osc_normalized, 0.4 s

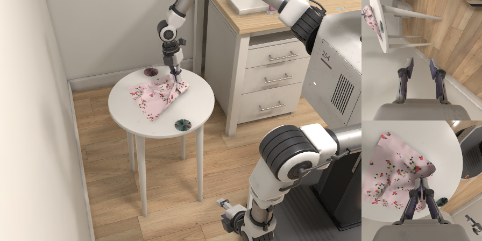R 454 -515 693, -15 13 -98, -72 67 20, 2. L 484 91 621, 7 -78 -62, -14 61 -78, 40. Camera 813 688 1662, -21 -69 -70, -96 29 0

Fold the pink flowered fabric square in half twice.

[0.172, -0.236, -0.017, 0.058, 0.064, 0.102, 0.92, 0.000, 0.000, 0.000, 0.000, 0.000, 0.000, 0.17]
